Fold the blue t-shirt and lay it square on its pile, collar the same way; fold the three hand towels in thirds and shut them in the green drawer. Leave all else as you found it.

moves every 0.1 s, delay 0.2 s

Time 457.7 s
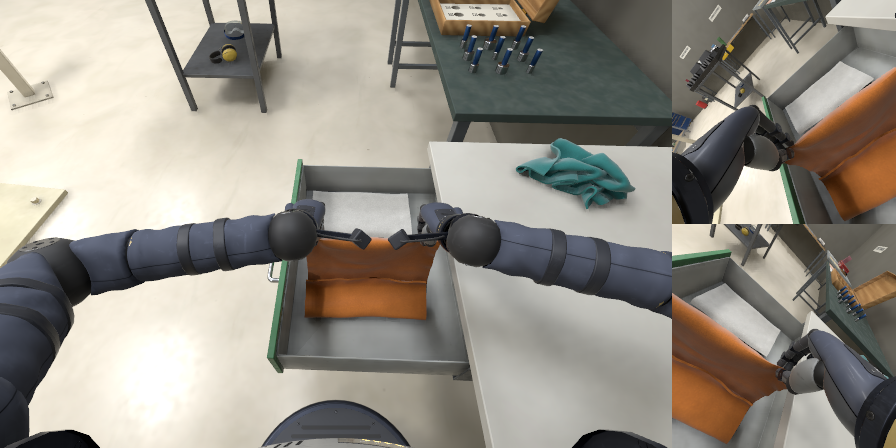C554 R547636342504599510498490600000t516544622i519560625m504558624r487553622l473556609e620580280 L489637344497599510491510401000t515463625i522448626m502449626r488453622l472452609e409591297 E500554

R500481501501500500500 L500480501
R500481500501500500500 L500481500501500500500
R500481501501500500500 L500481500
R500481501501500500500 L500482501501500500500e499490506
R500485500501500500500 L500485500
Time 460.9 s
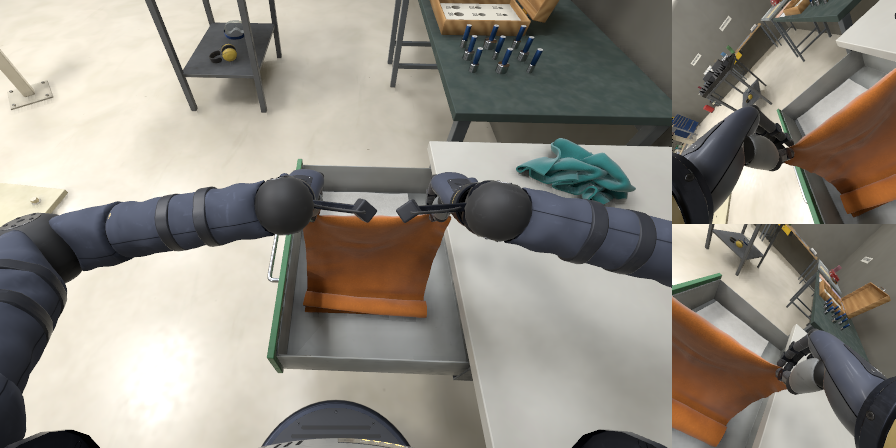C554 R547616342504599515498485599000t516544622i519560625m504558624r487553622l473556609e622572281 L489617344497599515491515401000t515463625i522448626m502449626r488453622l472452609e409583301 E500554

R500463500505500499500e501484505 L501462500504501500500
R500463501505500500500 L500462501505500500500
R500463501504500500500 L500462501505500500500e503481509
R500463501504500500500 L500462502504500500500e503480509
R499463501505500500500 L500462501504500500500e503481508
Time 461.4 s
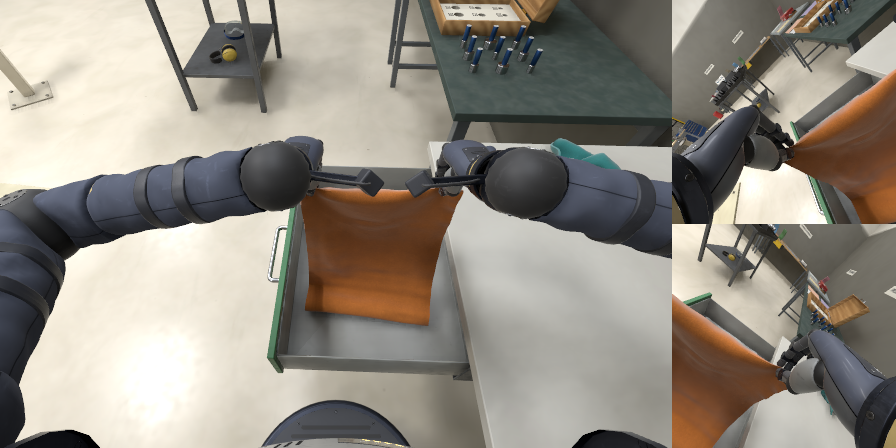C554 R548597343504597523498477597000t516544622i519560625m504558624r487553622l473556609e623566283 L490597345498597524491523403000t515463625i522448626m502449626r488453622l472452609e410576305 E500554

R499463501506500500500 L499463501505499499500e503482507
R498462502506501501500 L498463502506499499500
R497463502506501501500 L497463501507499499500
R495462503507500501500 L495462501507499498500
R494463503507500501500 L493463502506499498500
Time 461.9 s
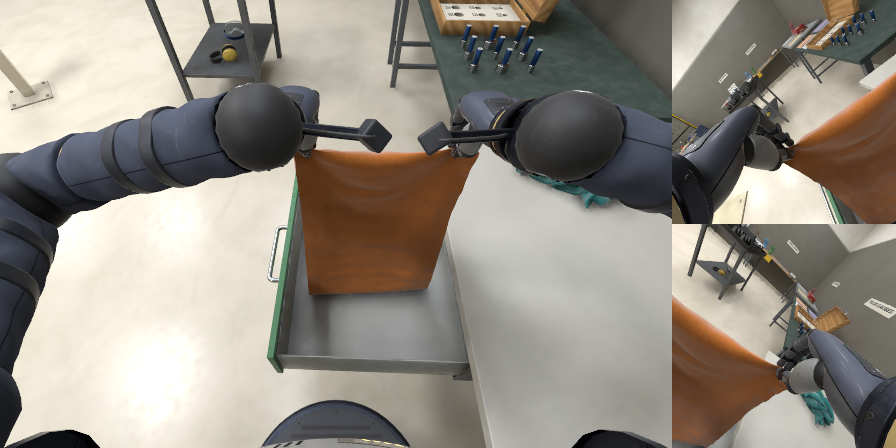C554 R547576344504594533499467594000t516544622i519561626m504558624r487553622l473556609e622559286 L489576346498594533492533406000t515462625i522447626m502449626r488453622l472452609e411566310 E500554

R494463503506501501500e492484511 L492463503506498499500
R493463504506501501500e493483511 L492464503507498499500
R493463505507500501500m501490496 L492464503507499498500
R492464504507500501500 L491464503507499498500e495482499
R492464504507500501500 L491463503507498499500e494478499
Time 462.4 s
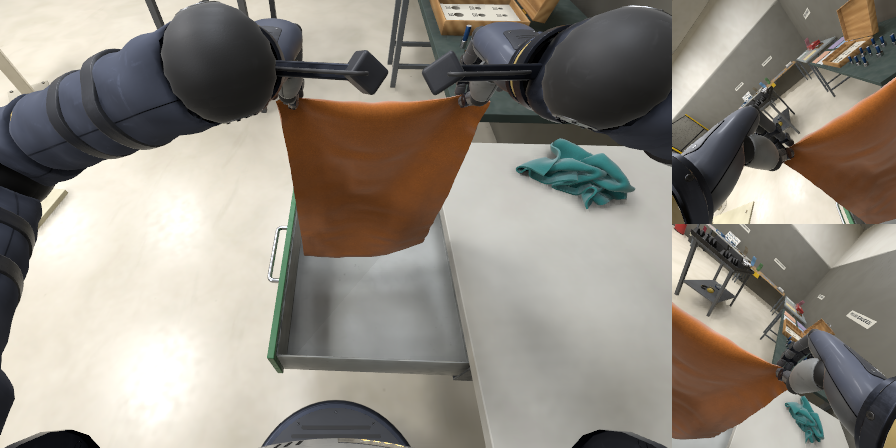C554 R544556347502590544501456590000t516544622i519561626m504559624r487553622l473556609e619551291 L486556348500589545496545411000t515462625i522447626m502449626r488453622l472452609e411557311 E500554

R491464504507500501500m500490496 L490464503506499499500e495480499
R491465504507500500500 L490465503506499500500
R490466506506500500500 L489465504507499500500
R488464507506499500500l500499500 L488464505507499500500
R487465506507499500500e486482509 L487466505507500500500
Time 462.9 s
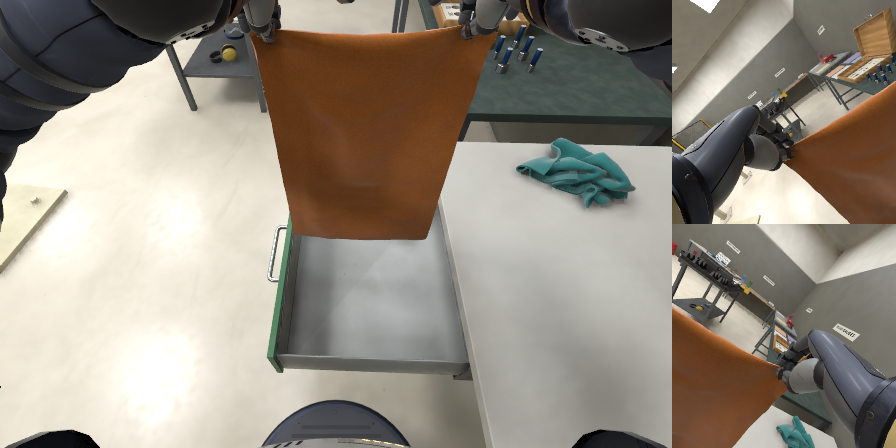C554 R539536349501583556501444583000t516545622i519561626m504559625r487553622l473556609e613543297 L480536350500583555498555417000t515462625i522447626m502449626r488453622l472452609e408546310 E500554

R486466506507499500500e486481508 L486466505507500500500
R486467506507499500500 L486467505507499499500
R489474505506500500500 L489474504505499499500
R493483503504500500500 L492483503503500500500
R497491502 L496491501502500500500
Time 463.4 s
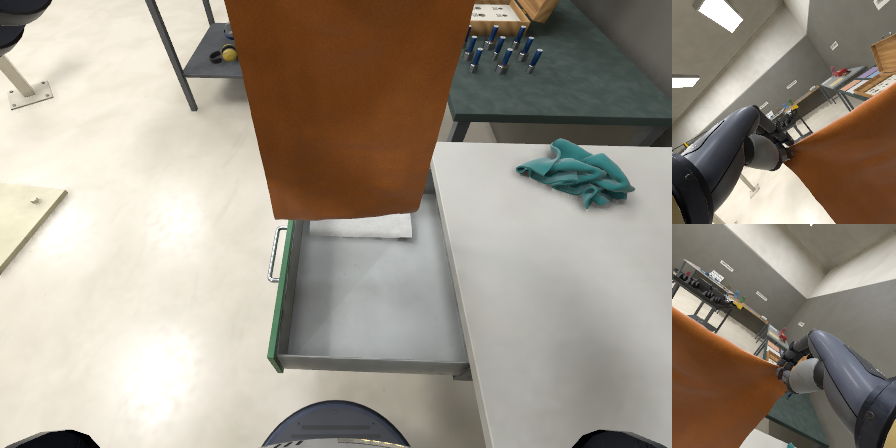C554 R532517353500576565500435576000t516545622i519561626m504559625r487553622l473555609e605534303 L473517354500576565500565424000t515462625i522447626m502449626r488453622l472452609e404539308 E500554

hold
hold
L501500500
hold
hold
